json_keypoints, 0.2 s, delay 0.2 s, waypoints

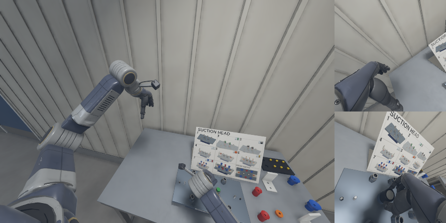R 451 -82 119, 0 1 -100, 88 -48 -1, 19, tips 14 23 124, 16 69 125, 7 45 62, -10 43 55, -22 42 51. L 563 242 467, 0 0 -100, -100 0 0, 96, tips 15 12 123, 21 -106 124, 4 -106 125, -13 -107 122, -28 -104 102. Base. Camera 120 23 767, 82 21 -54, 25 -97 0
{"right": {"points": [451.7, -83.5, 239.2, 434.3, -73.0, 119.4, 468.2, -91.5, 119.1], "thumb": [14.4, 23.5, 124.2], "index": [15.9, 69.4, 125.2], "middle": [6.6, 44.8, 62.4], "ring": [-10.0, 43.1, 55.5], "little": [-21.8, 41.7, 50.9]}, "left": {"points": [563.6, 242.2, 586.9, 505.2, 242.2, 467.1, 621.2, 242.2, 466.8], "thumb": [15.1, 12.0, 123.1], "index": [21.1, -105.7, 124.2], "middle": [4.0, -106.2, 125.3], "ring": [-12.5, -106.9, 121.5], "little": [-28.1, -104.4, 102.2]}, "base": [0.0, 0.0, 0.000]}

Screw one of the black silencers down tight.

{"right": {"points": [452.3, -79.8, 241.2, 445.0, -70.9, 121.2, 460.4, -88.8, 121.3], "thumb": [20.1, 43.6, 119.2], "index": [17.8, 50.8, 119.6], "middle": [6.5, 44.5, 63.2], "ring": [-10.2, 43.4, 55.3], "little": [-21.4, 41.7, 50.9]}, "left": {"points": [563.3, 242.6, 586.8, 505.1, 242.5, 466.9, 621.1, 242.5, 466.7]}, "base": [-0.4, 0.7, 0.000]}
